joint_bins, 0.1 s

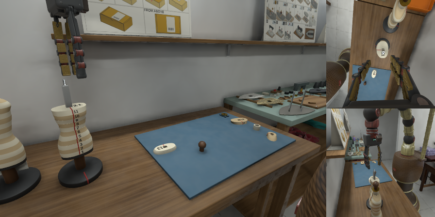R joints -34 29 17 62 1 72 117, 613 403 304, -2 0 -100, 99 12 -2, 66. Torso joints 180. Camera 148 473 355, 76 -55 -34, -58 -81 1

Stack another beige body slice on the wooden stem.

134 119 133 139 128 120 113 198 128
